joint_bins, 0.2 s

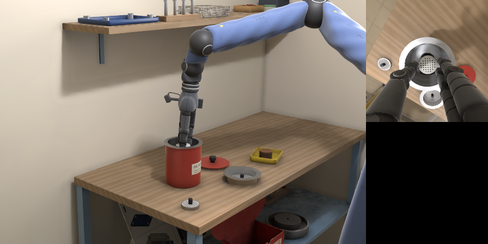R joints 121 18 -118 93 -67 25 -141, 831 -17 162, 8 6 -99, 58 -82 0, 46, tips 0 -34 189, 15 36 192, -15 34 192. Torso joints 599. Base. Camera -293 1249 708, 64 -72 -27, -74 -67 1

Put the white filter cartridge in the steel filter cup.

127 130 128 132 131 122 131 72 128 128 128 128 128 128 128 128 128 128 128 128 128
